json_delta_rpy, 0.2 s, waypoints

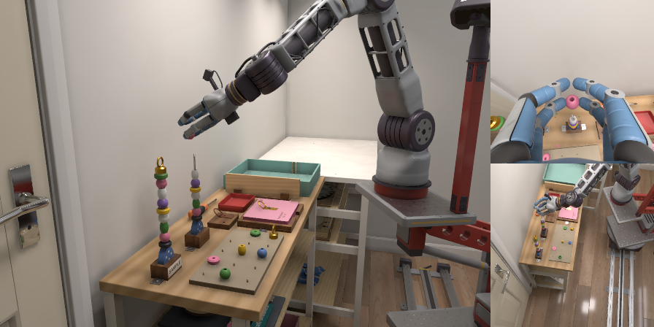R 947 125 1099, 75 -38 -54, -46 -89 -1, 3, tips 18 -10 145, 18 9 144, -18 17 147, -18 -18 147. Base. Camera 899 1131 1243, -9 -97 -24, -100 10 -1

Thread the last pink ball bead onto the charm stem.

{"arm": {"position": {"x": -0.4, "y": 0.4, "z": -1.1}, "grip": 0.00, "thumb": {"thumb_x": 0.0, "thumb_y": 4.0, "thumb_z": -1.8}, "index": {"index_x": 0.0, "index_y": -6.2, "index_z": -1.9}, "middle": {"middle_x": 0.0, "middle_y": -14.6, "middle_z": -5.1}, "ring": {"ring_x": 0.0, "ring_y": 14.8, "ring_z": -5.1}}, "base": {"forward": 0.1, "left": 0.1, "turn_left": 0.0}}
